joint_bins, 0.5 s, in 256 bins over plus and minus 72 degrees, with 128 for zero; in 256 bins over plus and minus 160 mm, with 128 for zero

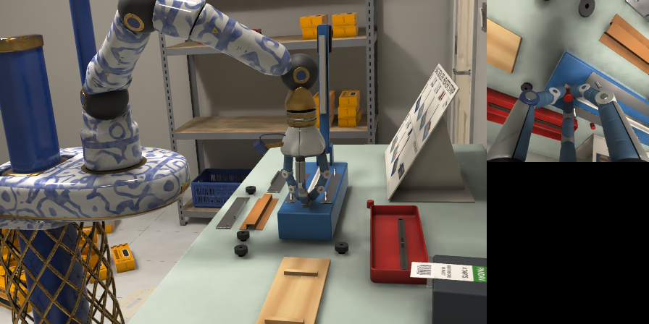R joints 46 49 49 91 -42 59 -75, 555 -121 960, 0 0 -100, -1 100 0, 10, tips 0 -12 146, 11 6 146, -12 7 146. Torso joints 594. Base. Camera 763 -1236 1367, -28 92 -28, 96 27 -7

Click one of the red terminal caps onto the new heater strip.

128 128 128 128 128 128 128 38 128 120 130 135 132 130 121 132 129 128 128 128 128
